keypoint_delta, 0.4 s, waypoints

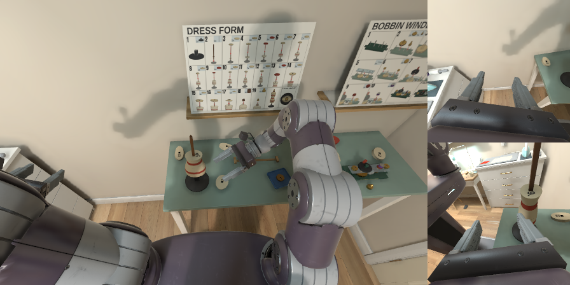R 30 600 362, -84 41 -35, -37 3 93, 77. L -454 432 247, -18 54 82, 93 37 -4, 61. Base. Camera 802, 0 77 63, 100 0 0

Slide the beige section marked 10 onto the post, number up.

R491578517547477457501476431 L500500500500500500500500500 B501499500
